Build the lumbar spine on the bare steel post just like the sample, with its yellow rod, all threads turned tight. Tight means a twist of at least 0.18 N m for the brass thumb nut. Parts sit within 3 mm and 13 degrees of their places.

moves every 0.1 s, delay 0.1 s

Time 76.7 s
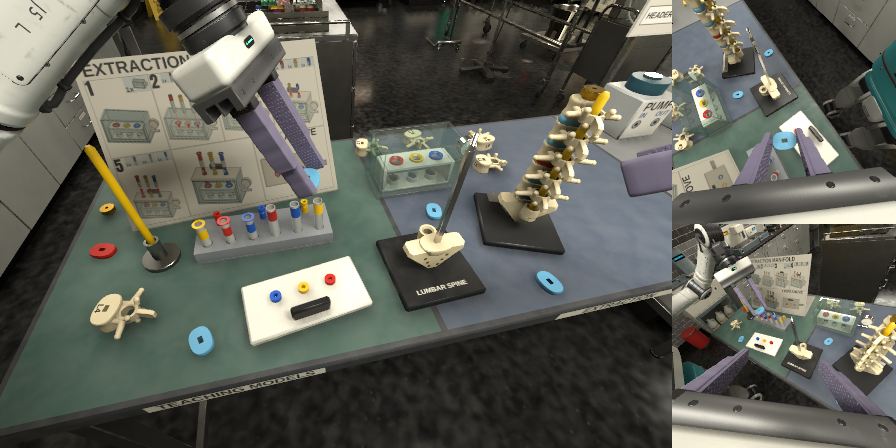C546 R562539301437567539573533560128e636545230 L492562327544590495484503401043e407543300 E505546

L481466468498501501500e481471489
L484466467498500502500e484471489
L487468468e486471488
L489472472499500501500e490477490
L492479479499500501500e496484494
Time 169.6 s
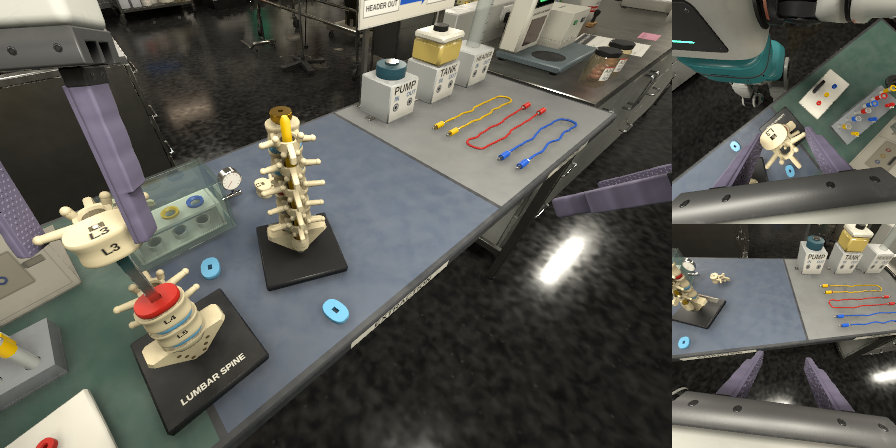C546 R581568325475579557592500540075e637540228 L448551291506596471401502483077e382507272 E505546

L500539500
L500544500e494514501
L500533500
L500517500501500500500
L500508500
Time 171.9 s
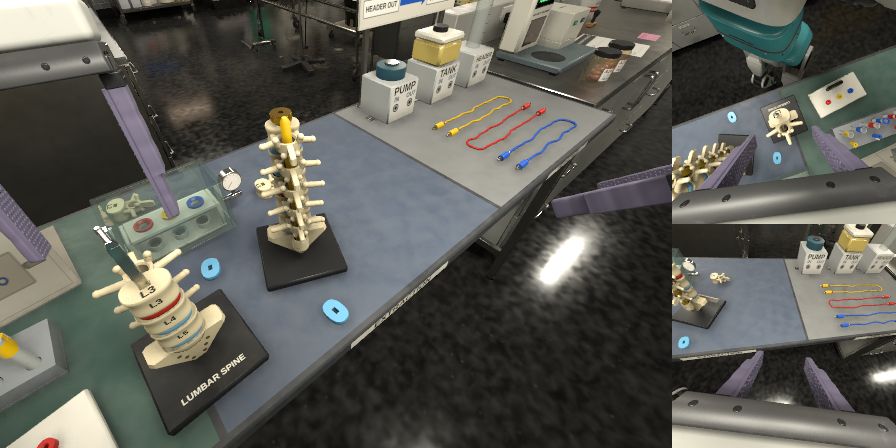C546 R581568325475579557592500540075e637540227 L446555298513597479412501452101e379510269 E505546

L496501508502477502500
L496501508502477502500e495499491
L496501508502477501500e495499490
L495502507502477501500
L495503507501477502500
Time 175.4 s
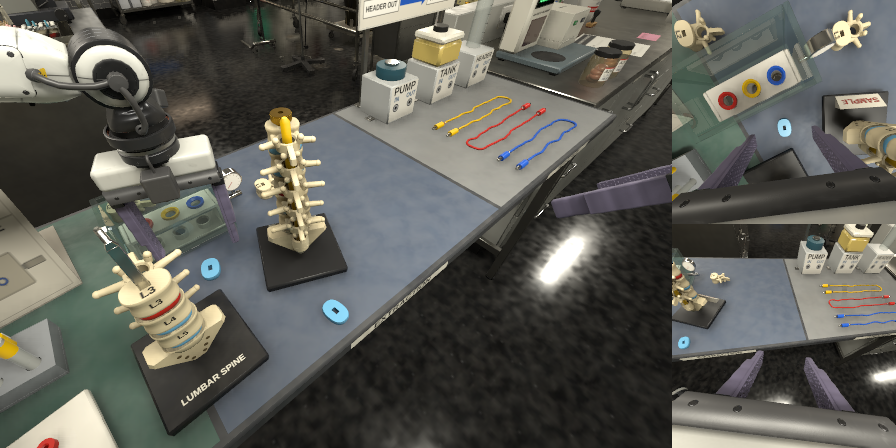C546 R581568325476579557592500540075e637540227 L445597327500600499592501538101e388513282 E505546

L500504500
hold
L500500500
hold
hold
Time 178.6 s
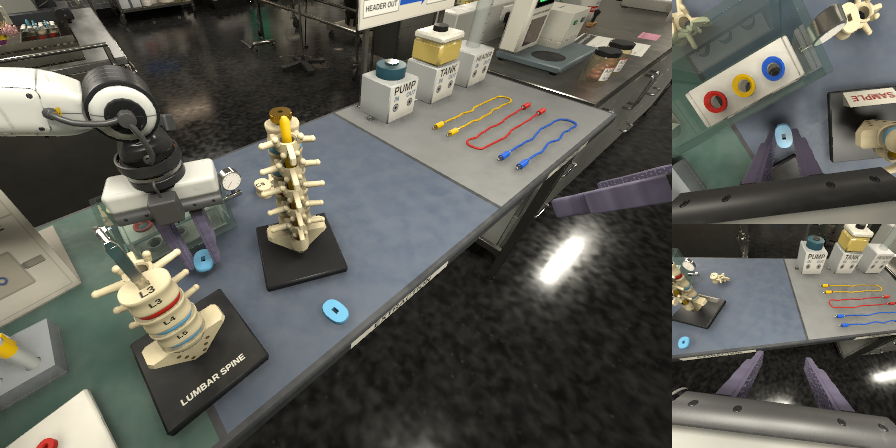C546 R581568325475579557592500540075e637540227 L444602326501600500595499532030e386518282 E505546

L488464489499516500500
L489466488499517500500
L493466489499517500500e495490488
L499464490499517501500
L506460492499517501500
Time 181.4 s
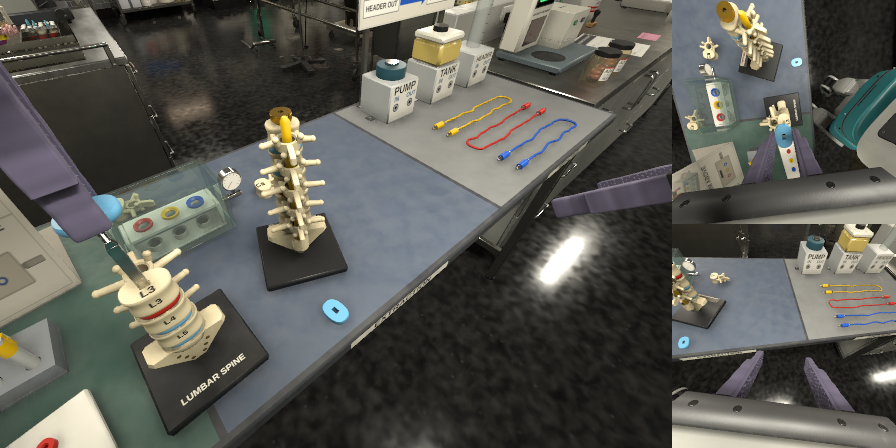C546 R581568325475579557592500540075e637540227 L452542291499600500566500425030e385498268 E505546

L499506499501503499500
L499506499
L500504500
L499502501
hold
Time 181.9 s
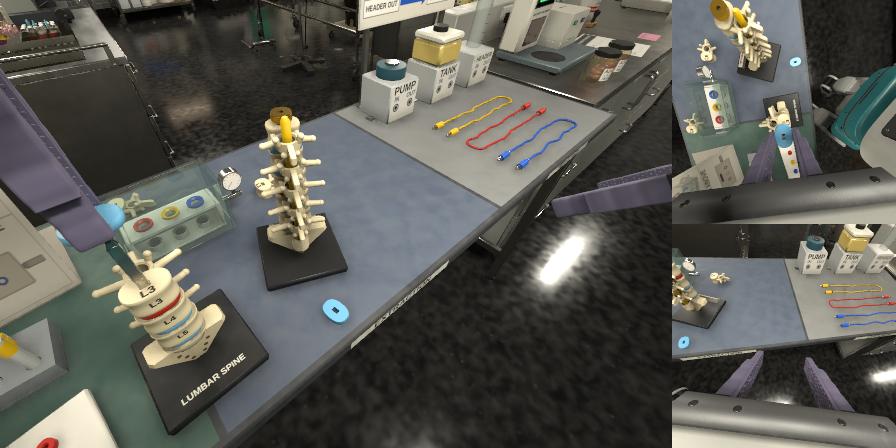C546 R581568325475579557592500540075e637540228 L452544290500600501564501423030e384499268 E505546

L501501499
L503501497
L501501499
L500501500
L499502501
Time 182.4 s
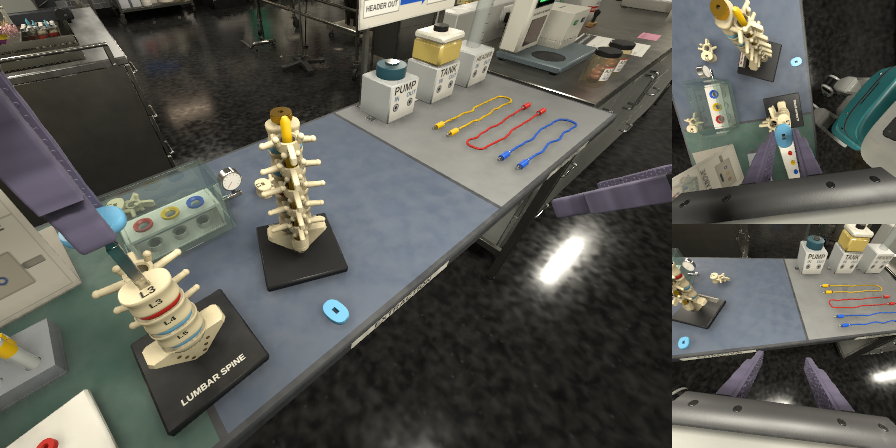C546 R581568325476579557592500540075e637540227 L452545290500600501564501423030e384499268 E505546

L499502502
L499501501
hold
hold
L500503500497500498500
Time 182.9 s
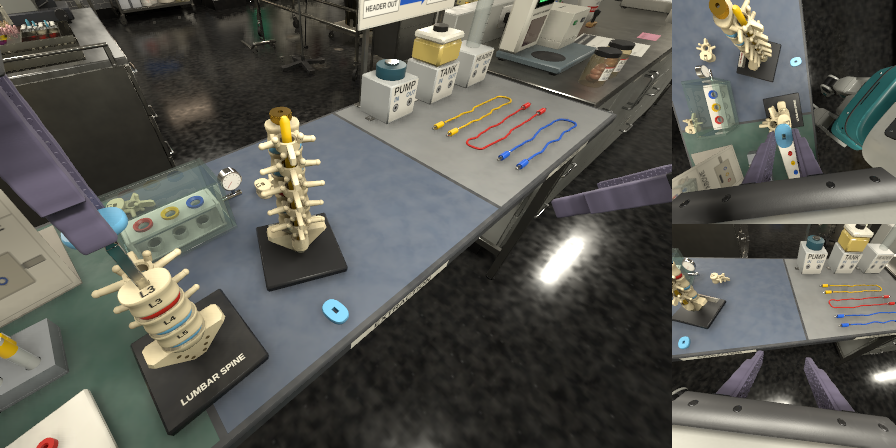C546 R581568325475579557592500540075e637540227 L452546290500600501564500423030e383500268 E505546

L500507499495500496500
L500509500496497496500
L501509500498495499500
L500507500500496500500
L500505500500500500500
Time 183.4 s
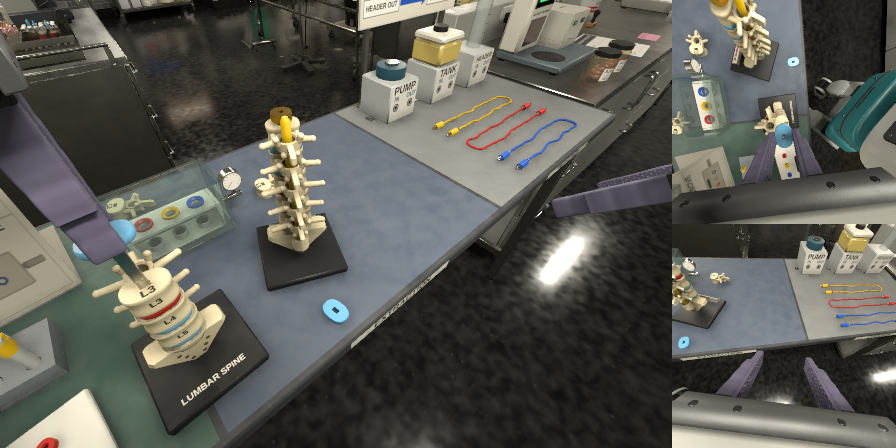C546 R581568325475579557592500540075e637540228 L452550290504600495568493427030e381503268 E505546

L500503499500506500500
L501501499501509500500
L501502499500504500500
L501503499499498500500
hold
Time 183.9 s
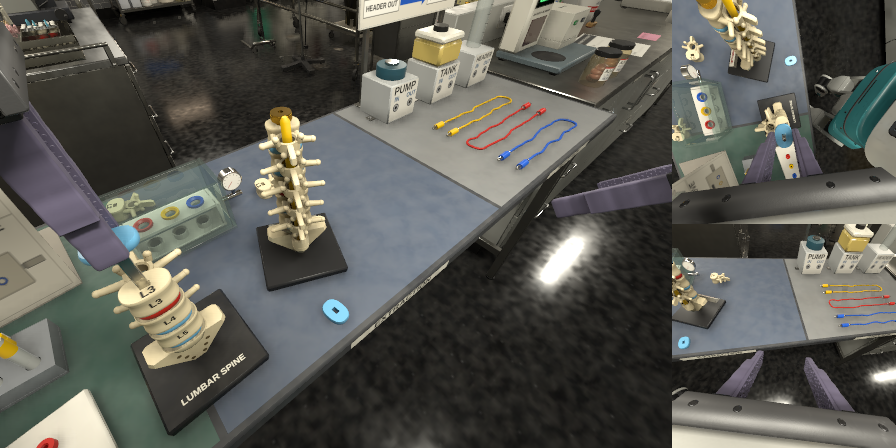C546 R581568325476579557592500540075e637540227 L452551290504600495563494422030e381504269 E505546

hold
hold
L500508499503500502500
L500517499505500504500
L500524500504500503500e499501500
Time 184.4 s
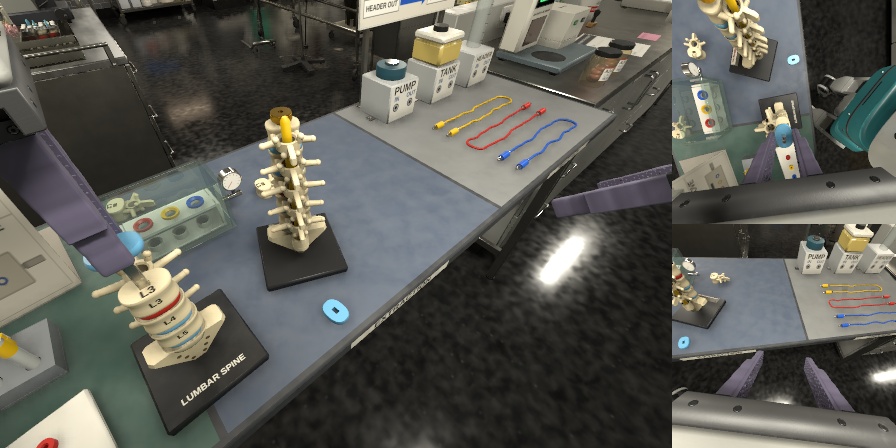C546 R581568325475579557592500540075e637540227 L452554290502600499564498423030e381504269 E505546

L500528500
L500523499
L500514499
L500507500
L500504500
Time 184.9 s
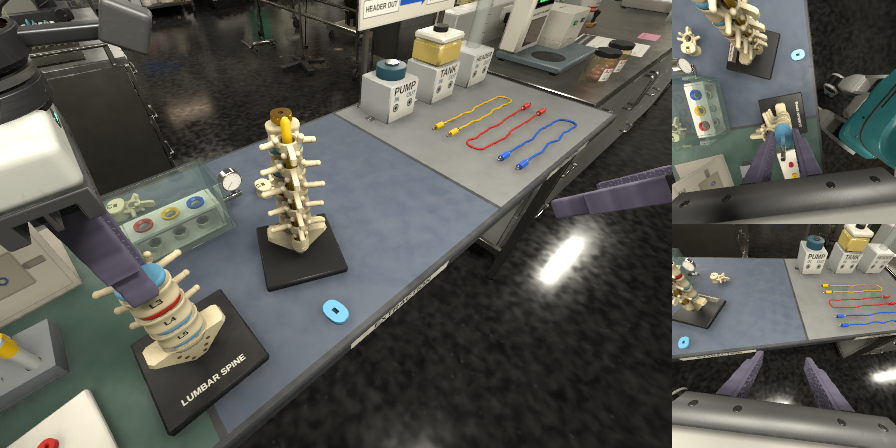C546 R581569325475579557592500540075e637540227 L452565290500600501564501423030e380507269 E505546

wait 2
L500501500500500500540
L500501500500500500540
L500501500500500500540
L500501500500500500540
L500501500500500500540
L500500500500500500540
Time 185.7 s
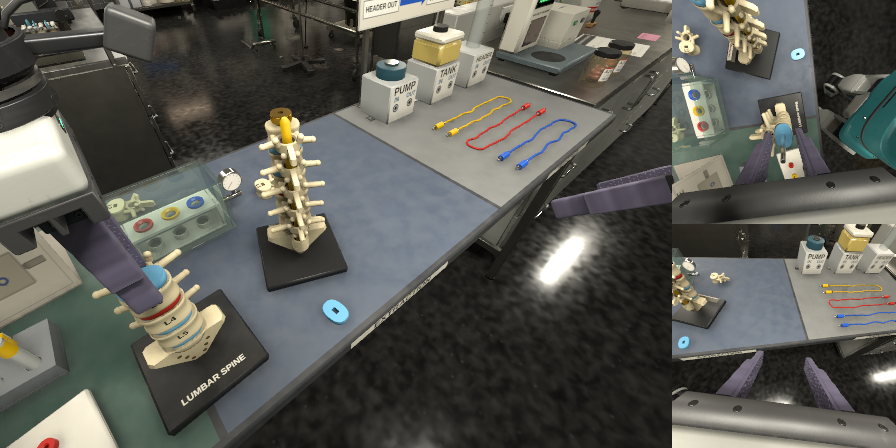C546 R581569325475579557592500540075e637540227 L452566290500600501564500423053e380508270 E505546

L500500500500500500537
hold
hold
hold
L500493500
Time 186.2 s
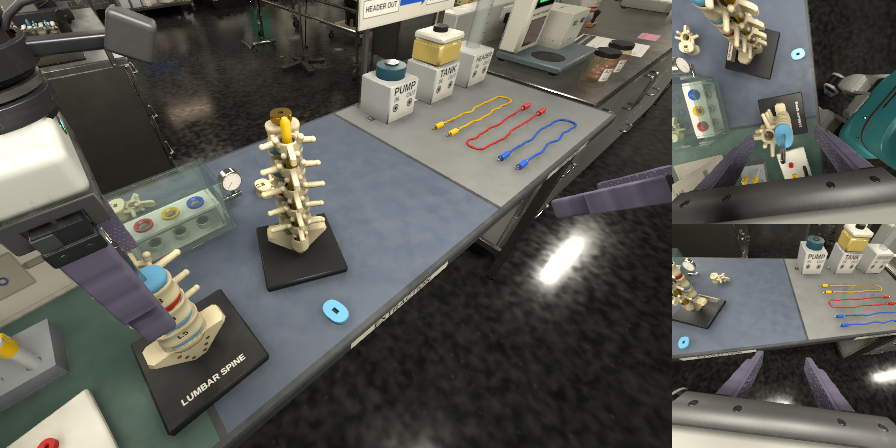C546 R581569325475579557592500540075e637540227 L452566290500600501564500423108e380508270 E505546

L500482500
L499472500501503500500
L496467501500507500500
L493474503500511500500
L490489506500515500500e496502495
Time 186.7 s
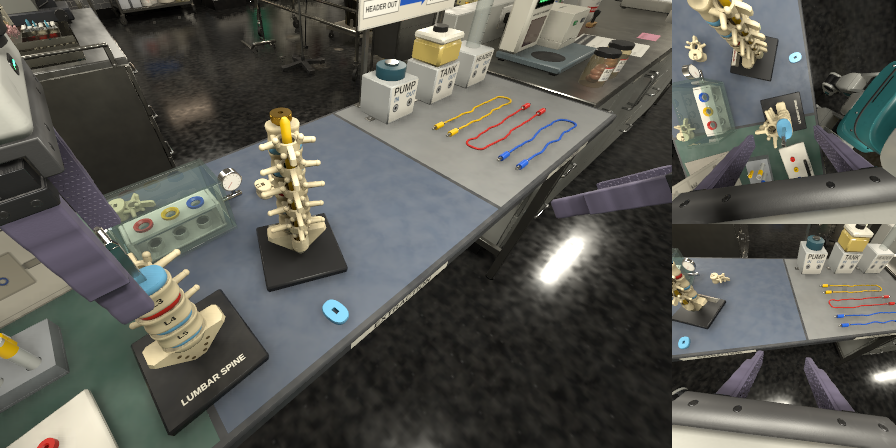C546 R581569325475579557592500540075e637540227 L451555290500600501560501420108e381505269 E505546

L487502507500518500500
L486510508500518500500
L486513510500518501500
L485514513501518501500
L484514516501518500500
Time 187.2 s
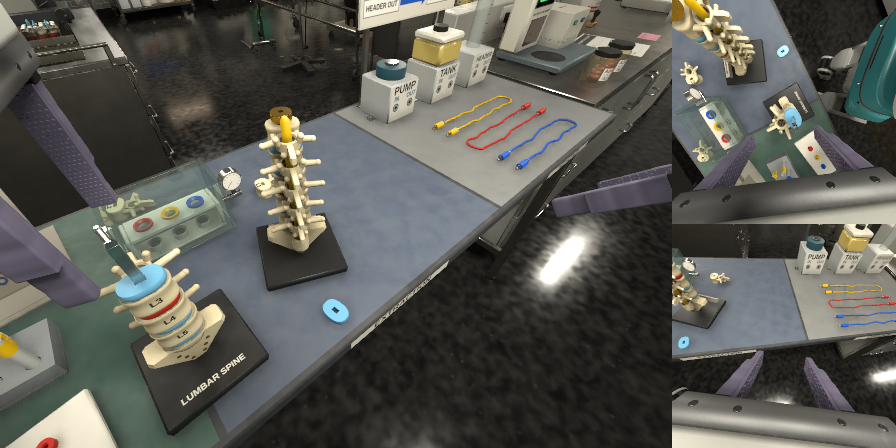C546 R581568325475579557592500540075e637540228 L445554294501600501535501406108e377509267 E505546

L482513518501518500500
L480511523500518500500
L478509528500518500500
L476507534501519500500e498506500
L474505539501519500500
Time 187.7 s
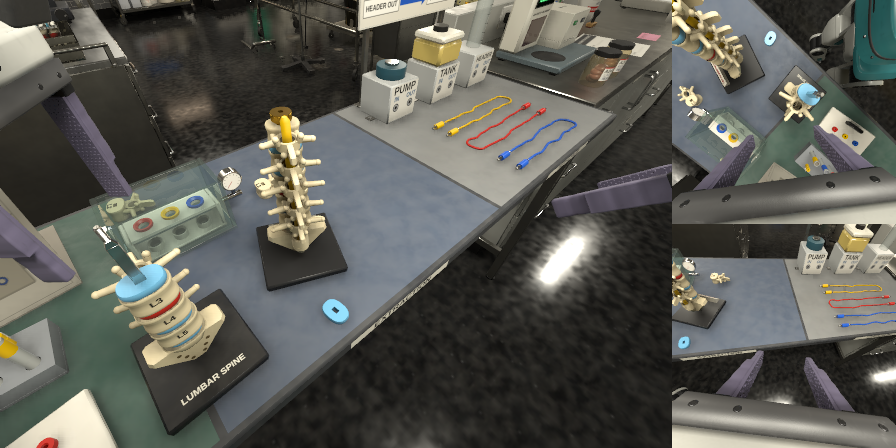C546 R581568325475579557592500540075e637540227 L434562306502600501497501400108e373518266 E505546

L473504542501518500500
L472504543501518501500
L472505544501518501500
L473506543501519500500
L475509541501519500500
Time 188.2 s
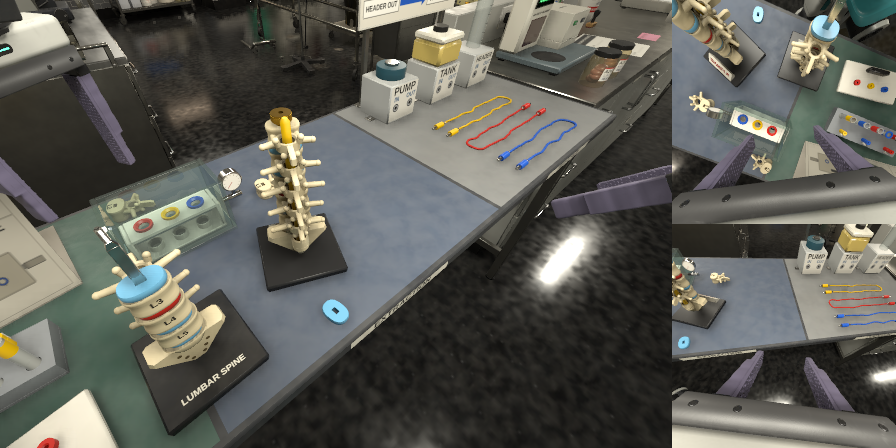C546 R581569325476579557592500540075e637540227 L419565329502600501463501407108e375520270 E505546

L477512537501518501500
L478515534501518501500e512498515
L480518531501519501500e512500515
L481519530501519501500
L482522528501518501500
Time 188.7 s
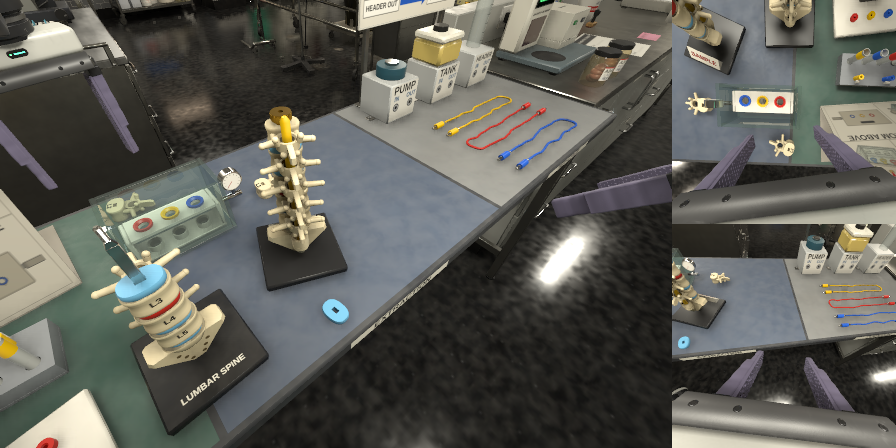C546 R581568325476579557592500540075e637540227 L406572348502600499433501426108e382520279 E505546

L483526526501518501500
L484530525501519501500
L486532521501517501500
L490534516501512501500
L494531511501508501500
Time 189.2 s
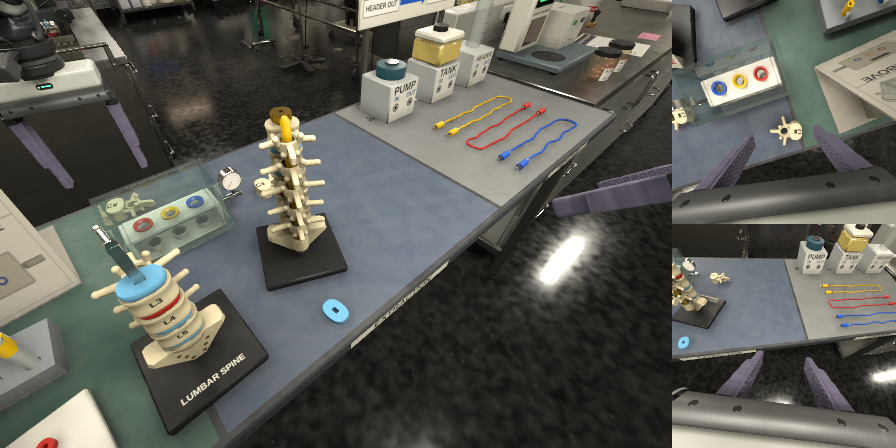C546 R581568325476579557592500540075e637540227 L397585360501600499413500450108e389526288 E505546

L497524506
L499515502
L500507500
L500502500
L500501500
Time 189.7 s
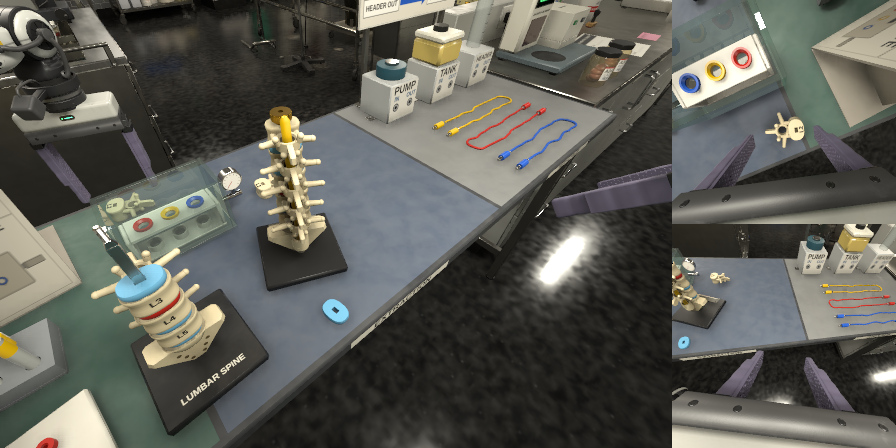C546 R581568325475579557592500540075e637540228 L394598364500600499409500459108e390531290 E505546

hold
hold
hold
hold
L500507501
L501514501
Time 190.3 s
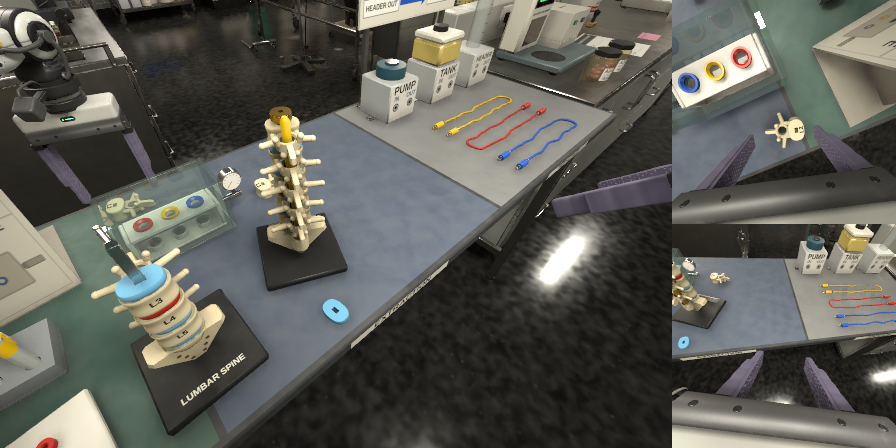C546 R581568325475579557592500540075e637540228 L394599364500600500409500459108e390531290 E505546

L501521501
L500524501
L500520501
L500513501501500500500
L501507500
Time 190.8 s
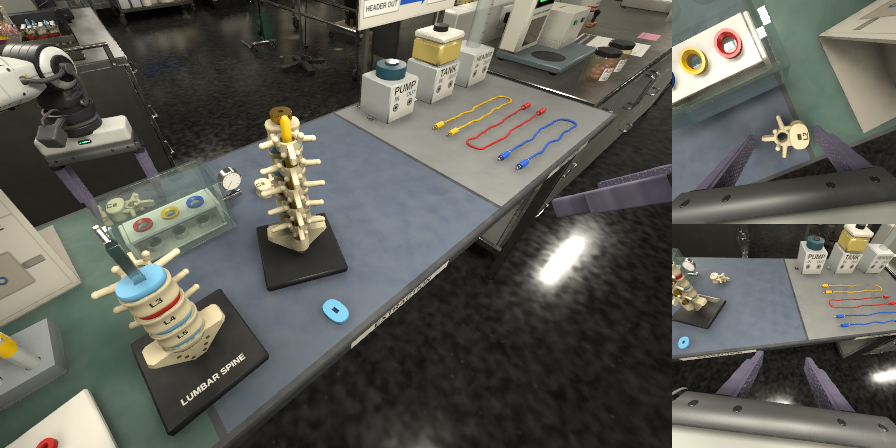C546 R581568325475579557592500540075e637540227 L394609365500600499409500459108e391535290 E505546

L500503500
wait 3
L500500500500500500460
L500500500500500500460
L500500500500500500460
hold
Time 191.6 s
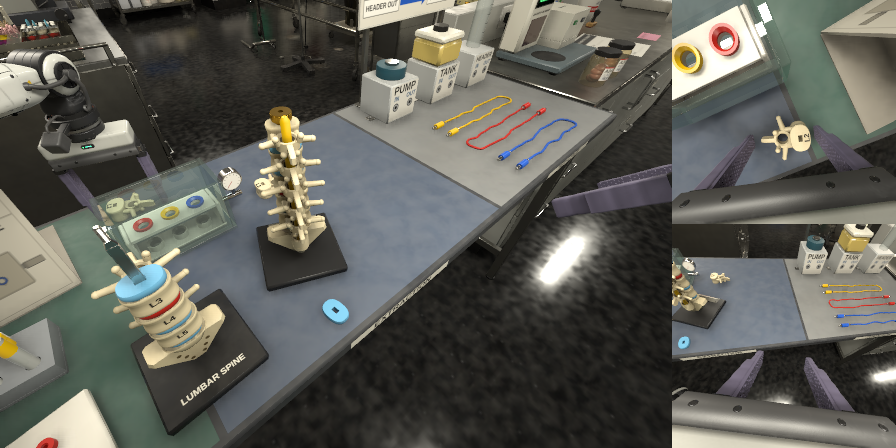C546 R581568325475579557592500540075e637540227 L394611365500600500409500459108e391536290 E505546

L500500500500500500460
L500500500500500500460
L500500500500500500490
L500500500500500500490
L500494499500500500490
L500483499
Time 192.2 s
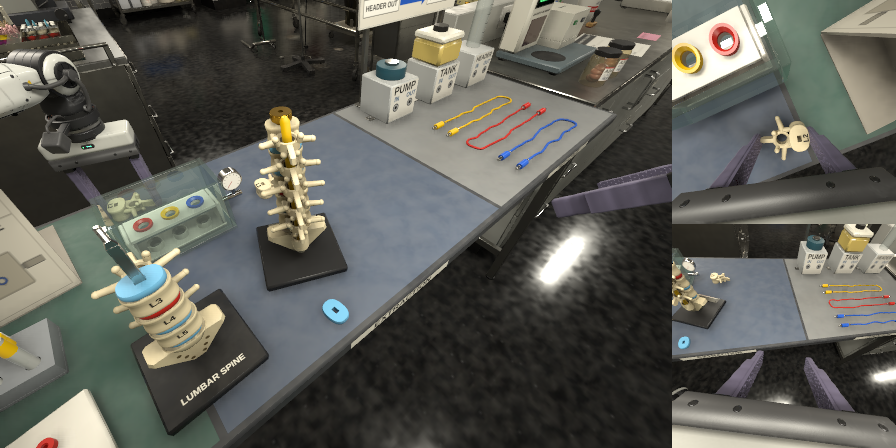C546 R581568325475579557592500540075e637540227 L394610365500600500409500459082e391536290 E505546

L500468499500496500500
L500456498500491500500
L500451496500487500500
L501452494501483500500
L502457492501482500500e496479493
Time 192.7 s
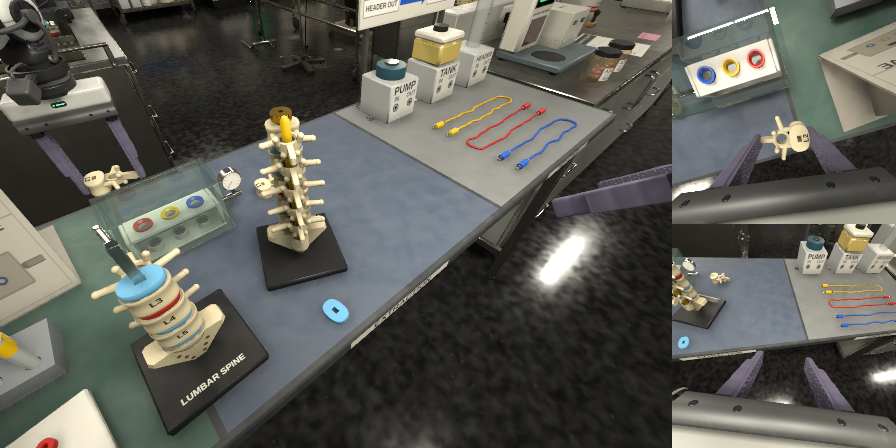C546 R581568325475579557592500540075e637540228 L394590364500600501416501445082e389529288 E505546

L503461491501482500500
L506464489500482500500
L508467486500481500500
L511469483500481501500
L514471479501482501500
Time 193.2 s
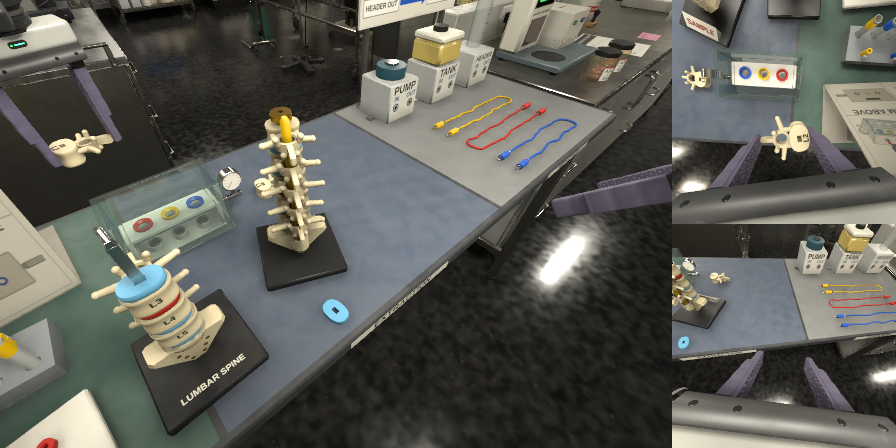C546 R581568325475579557592500540075e637540227 L397569357499600503441502419082e387520284 E505546

L518473475500482500500
L522476471500482499500
L526479467500481500500
L529480463499481500500e493490486
L531482461499482500500e495485485
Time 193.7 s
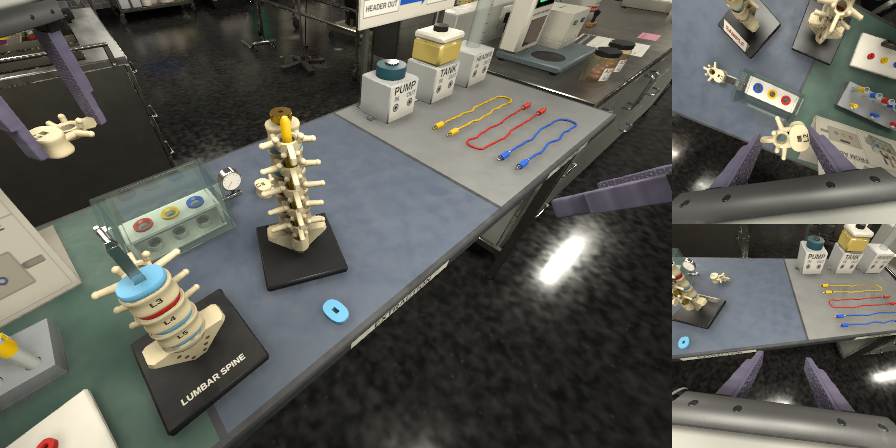C546 R581568325475579557592500540075e637540227 L409556342496600504473503404082e382515276 E505546

L533484460499482499500e496485486
L533485460499482499500e499483487
L532486461499482499500e501483489
L532486463499481499500e502486492
L530486466499481499500e504487495
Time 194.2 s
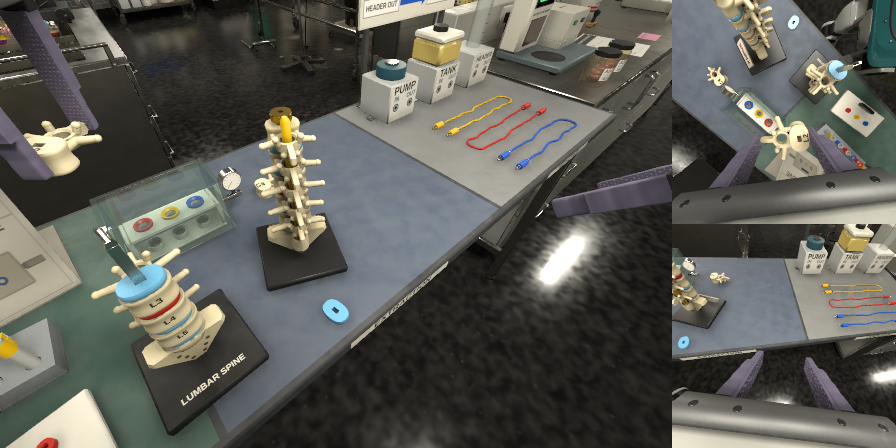C546 R581568325475579557592500540075e637540227 L425548322496600503503503400082e380506269 E505546

L527487469498482498500e505487496
L525486471499482498500
L523486474499481498500
L521487477499481498500
L519489480499482498500
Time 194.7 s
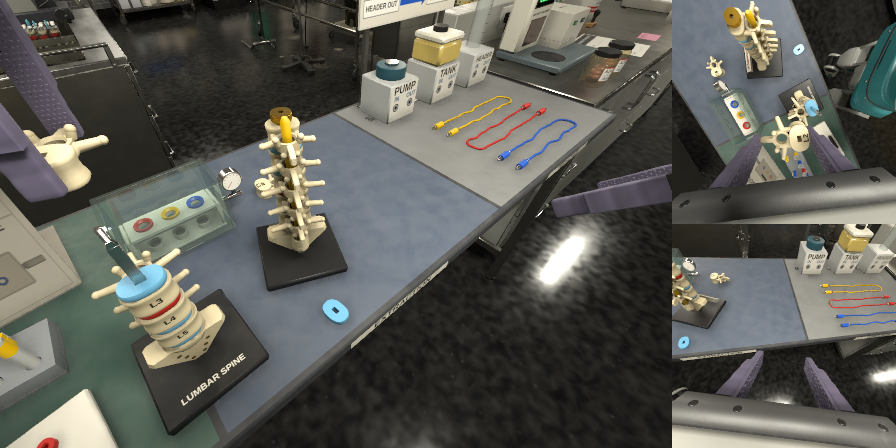C546 R581568325475579557592500540075e637540228 L440540304497600501541502409082e382499266 E505546

L517492481500482499500
L514497484500484499500
L510505489500488499500
L506511494500493499500
L503512497500497499500
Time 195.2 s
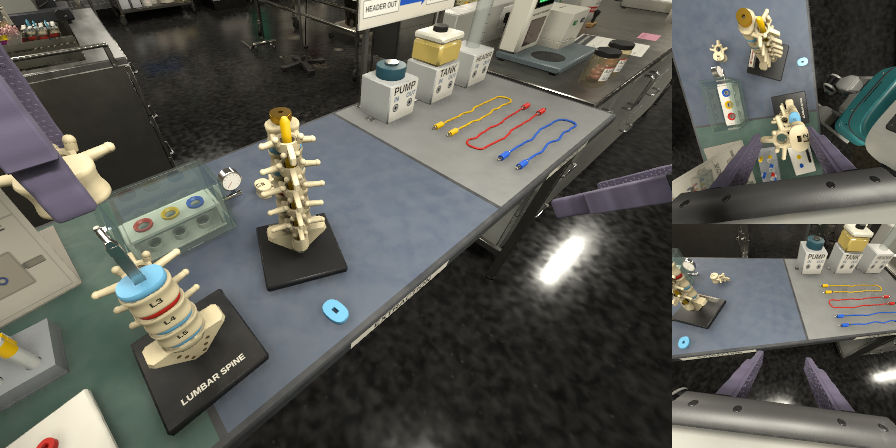C546 R581568325475579557592500540075e637540228 L447538296499600500564501423082e385495264 E505546

L501510499
L500506500e499500498
hold
L500500500500500500500
hold
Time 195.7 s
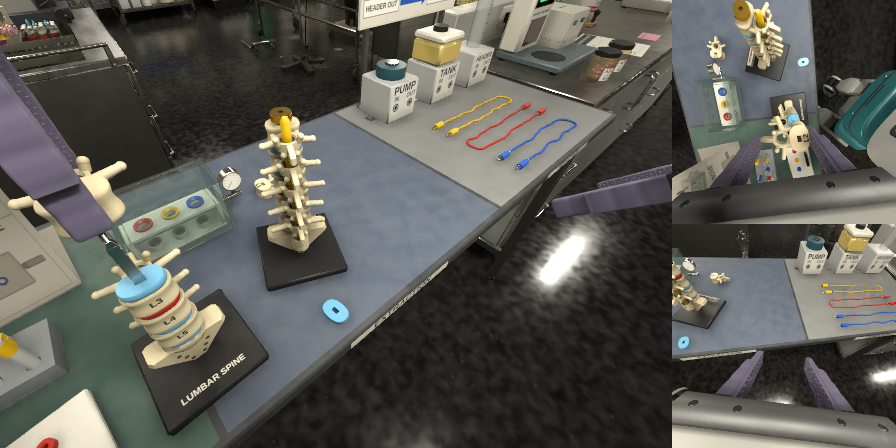C546 R581568325475579557592500540075e637540227 L448542295500600500566500425082e384496264 E505546

hold
L499503499
L498506499
L498506499
L499504500
L499502501
L499501502
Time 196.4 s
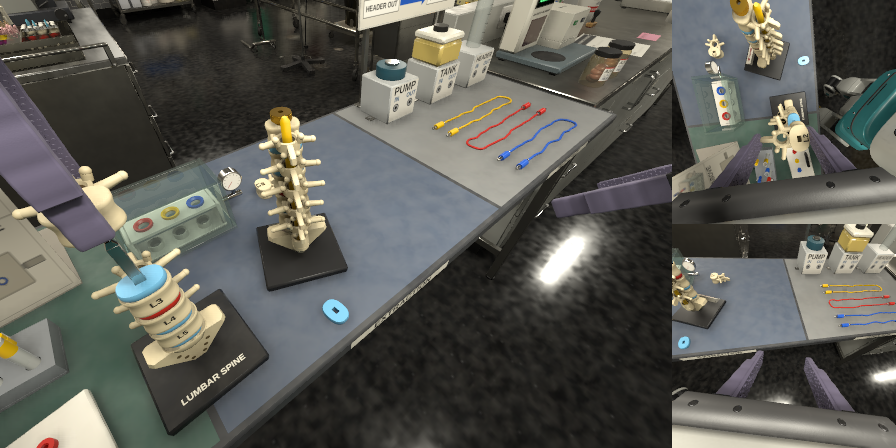C546 R581568325475579557592500540075e637540227 L448544295500600500566500425082e383497263 E505546

L501501500
L502501498500499500500
L501501498
L499501501
L498501501
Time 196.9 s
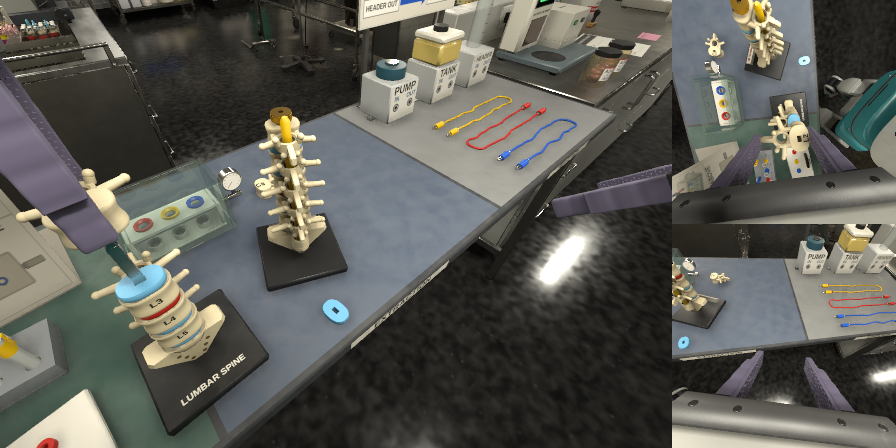C546 R581568325475579557592500540075e637540227 L448545295499600500567501426082e383497263 E505546

L498501501
L499501501
hold
hold
L500504501499500499500
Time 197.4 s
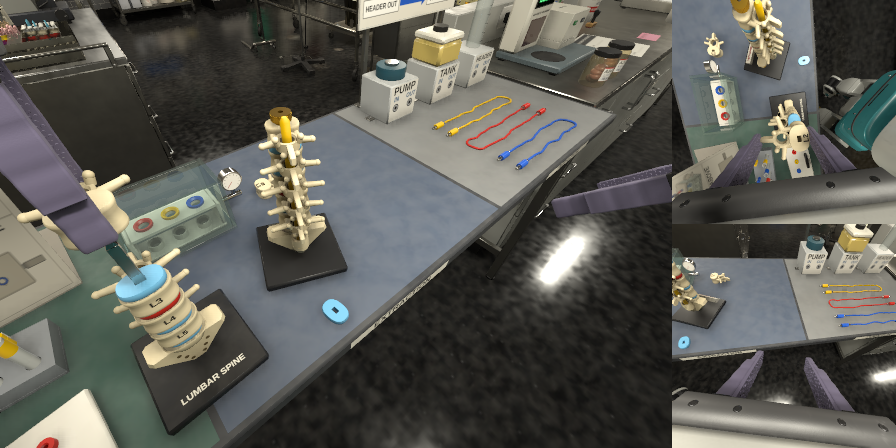C546 R581568325475579557592500540075e637540228 L447545295500600500567500426082e382498264 E505546

L500508500
L500509500499499499500
L500509500500498500500
L500507500500498500500
L500505500
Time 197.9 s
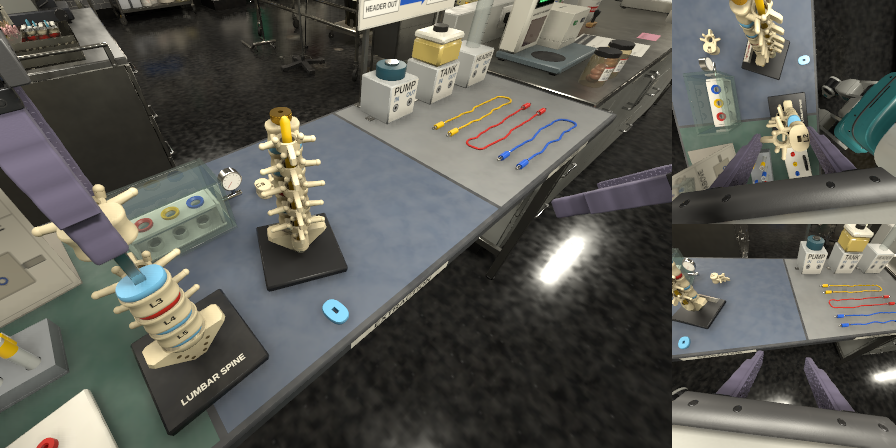C546 R581568325475579557592500540075e637540227 L447550295501600498568498427082e381499264 E505546

L500503500500503500500
L501501500500505500500
L501501500500502500500
L500503500500499500500
hold
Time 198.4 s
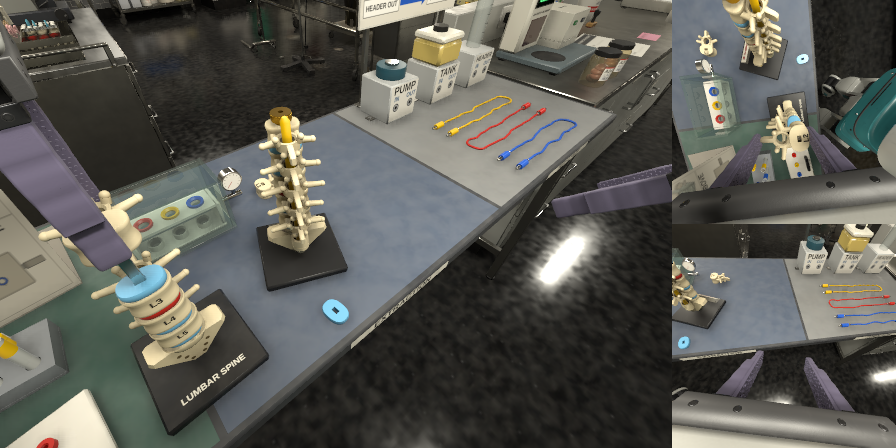C546 R581568325475579557592500540075e637540227 L448551295501600498566498425082e381500264 E505546

hold
hold
L500516500501500501500
L500531500502500501500e496508501
L500528500e497506500
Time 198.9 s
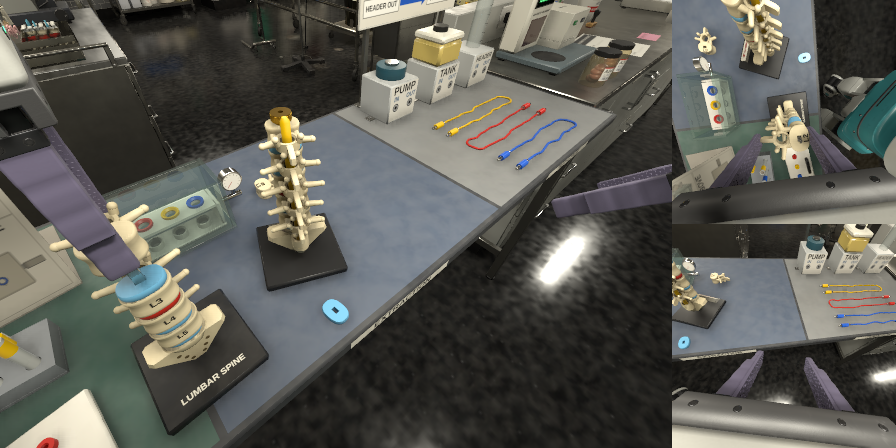C546 R581568325475579557592500540075e637540228 L448556295500600499566499425082e380501265 E505546

L500515500501500500500
L500507500
L500504500
hold
hold
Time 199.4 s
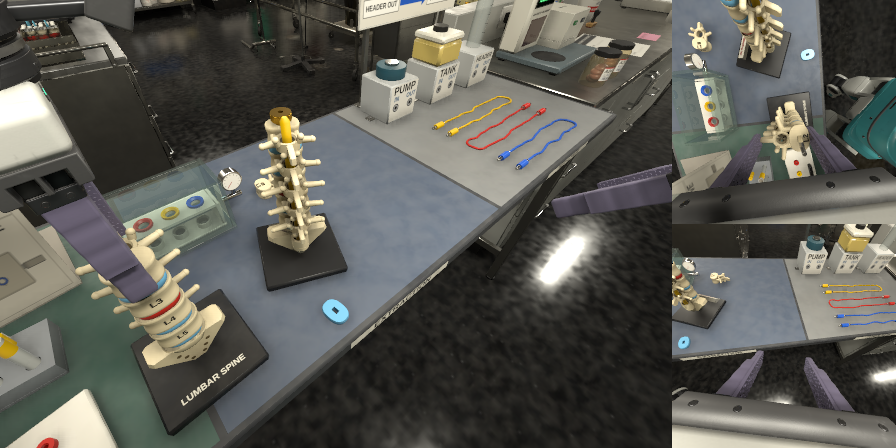C546 R581568325475579557592500540075e637540227 L448563295500600500566500425082e379503265 E505546

R500500500500500500481 L500501500500500500524
hold
hold
hold
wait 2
R494501499500499500500 L500494500
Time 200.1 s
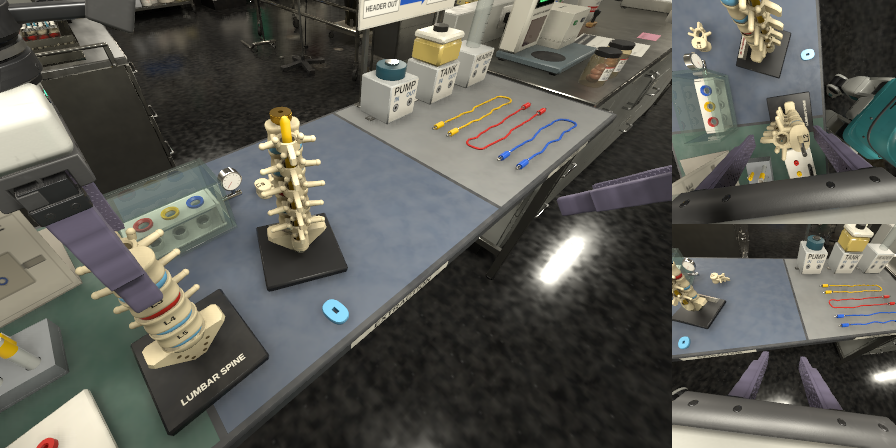C546 R581568325475579557592500540056e637540227 L448563295500600500567500425106e379504265 E505546

R482503496499496500500 L500484500
R468506492498493499500 L501472500501500499500
R455507489497490499500 L501461500502500497500
R447508486497489499500 L503461501505500494500
R445507485498489499500 L505469501508500491500e491500484
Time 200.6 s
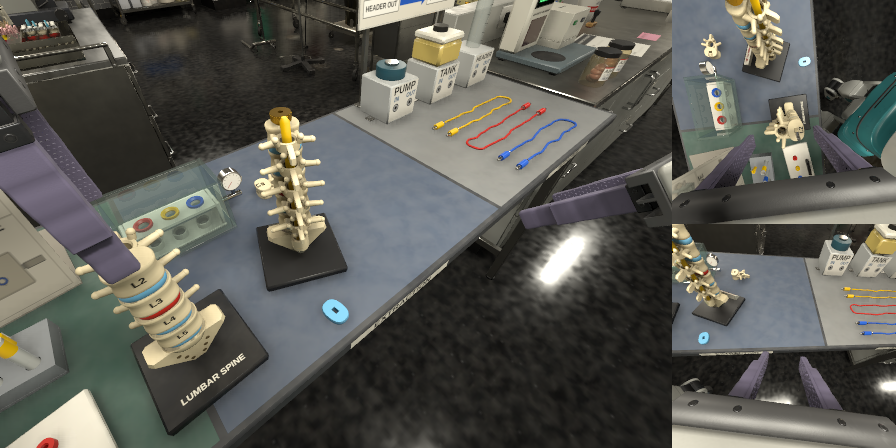C546 R565571321470581551586500551056e635542235 L448549295504600503567500425106e380501263 E505546

R445507484498491499500 L506479500510500488500
R446507483498493499500 L507487500510500487500
R447509484499493499500 L507492502510500487500
R448512485498492499500e475506542 L508493502510500488500
R448515486498491499500e469505542 L509491499510500488500
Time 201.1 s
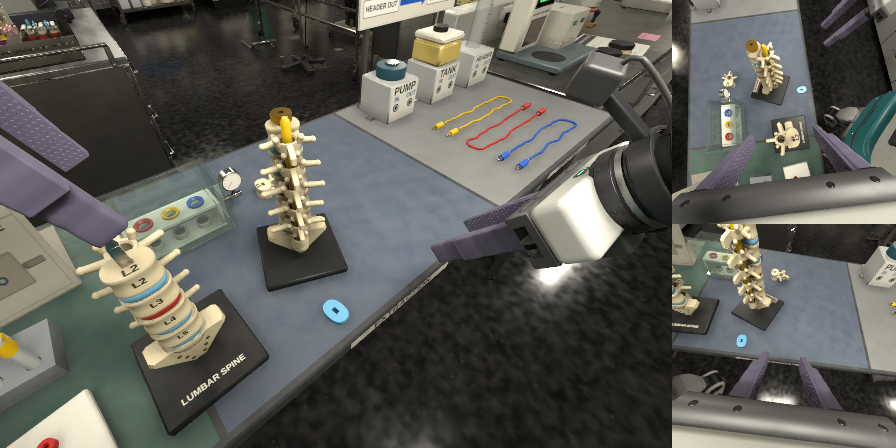C546 R535576312465583543577500564056e626548258 L452540296525594521566499425106e373507255 E505546

R449518488498491498500 L512487498511500488500
R450522489498491498500 L512482498510500489500
R452525491498491498500 L512478498509500490500e496510497
R460527493498493499500 L510480498507500492500e498507500
R473527497499495500500 L505487499504500495500e499505501
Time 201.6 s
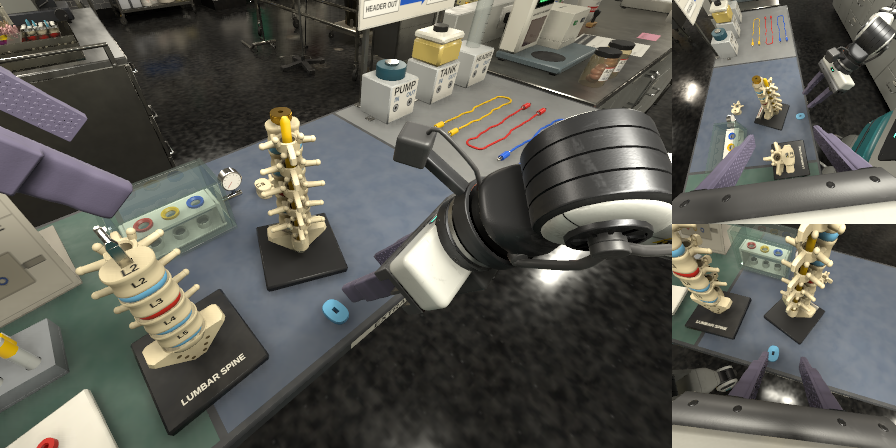C546 R508588306462586533565499576056e606552279 L458531295543582538566500425106e368515249 E505546

R484524500 L503493499502500498500
R492520502500499500500 L501498500501500499500
R496514502
R498507502 L500500500
R500502501
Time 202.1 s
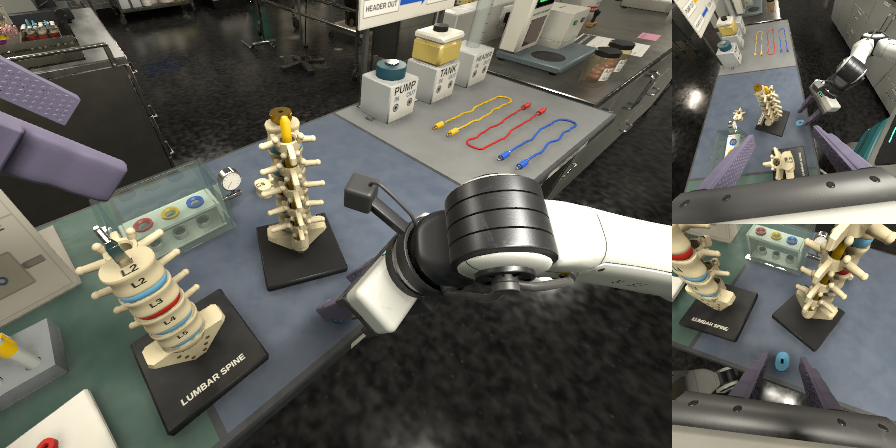C546 R501598306461587531563500578056e600559282 L459528294546579541567500425106e367516249 E505546

hold
hold
R500500500
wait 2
R498507501
R496514501500501500500
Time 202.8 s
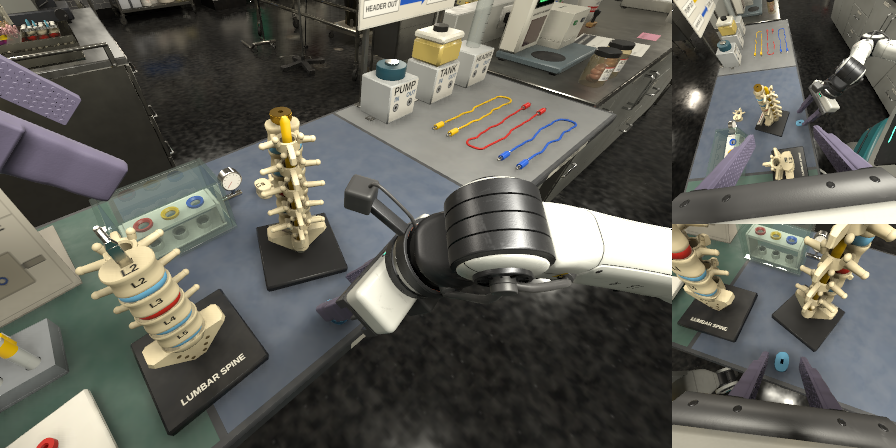C546 R501599307461587532563500578056e600559282 L459528294546579541567500425106e367516249 E505546

R495519502
R495521503
R496518503
R497512502
R499507501
